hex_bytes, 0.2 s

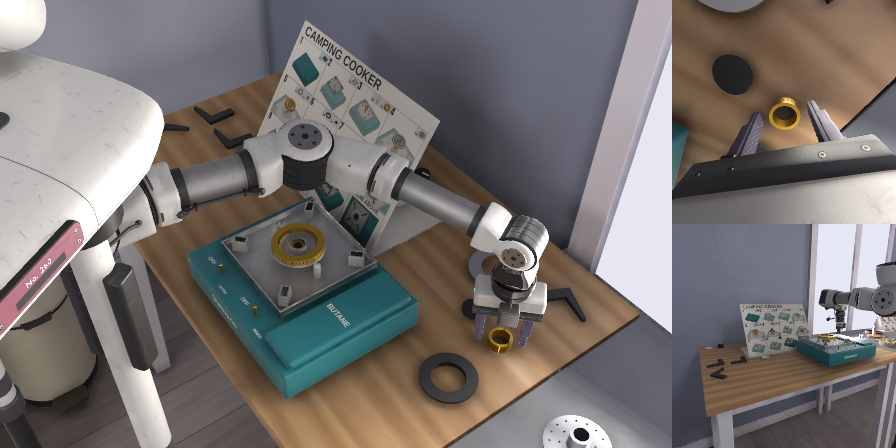R 274 1068 829, 0 100 1, 98 0 -19, 63. Base. Camera 1089, 0 70 72, 100 1 0

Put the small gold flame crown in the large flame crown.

800800800800800800CB4800800800
